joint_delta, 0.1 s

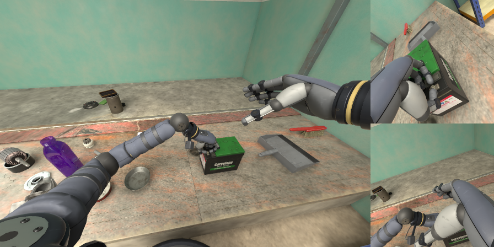R joints 76 36 -32 133 -113 85 -79, 423 -24 799, 9 82 -57, 99 -2 13, 96, tips 15 -12 123, 21 106 124, 4 106 125, -13 107 122, -28 104 102. L joints 50 33 -47 103 68 -69 -11, 537 54 469, 5 -11 -99, -46 88 -12, 3, tips 18 -34 106, 20 -59 106, 6 -44 70, -9 -40 64, -21 -41 57. Torso joints 214. Camera 132 28 939, 75 26 -61, 32 -95 0

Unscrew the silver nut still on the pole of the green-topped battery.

L500500500500500500500498t491498501i507503500m500500500r500501500l500500500
